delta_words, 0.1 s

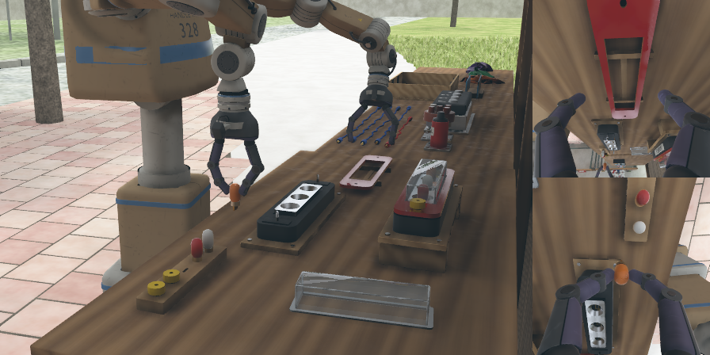R -59 344 1114, 0 100 -1, -93 0 35, 16, tips 0 -16 146, 0 16 147. L 291 378 1685, -14 91 -38, 94 0 -35, 98, tips 0 58 146, 0 -57 147. Base. Camera 476, 0 28 96, 100 0 0

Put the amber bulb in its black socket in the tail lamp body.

R right 30 up 1 away 49 tipaway 0 close 15t500505498i500492497 L right 0 open 1t500499500i500500500 B500500500
